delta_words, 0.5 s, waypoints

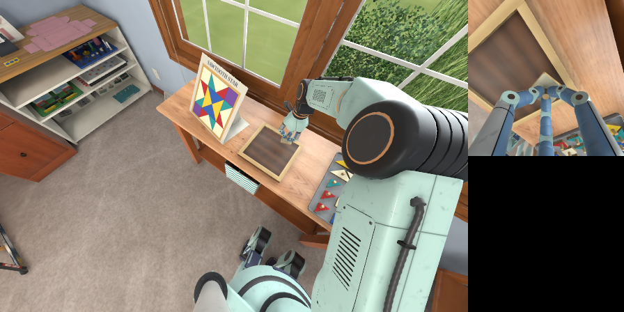R 250 606 399, 1 100 -1, 98 -1 -19, 7, tips 0 -12 147, 10 6 146, -10 6 146. Base. Camera 689, 0 90 44, 100 0 0

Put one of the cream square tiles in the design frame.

R left 76 down 14 away 70 tipaway 1 cw 18 close 7t500507497i491495495m509495495 B500500500
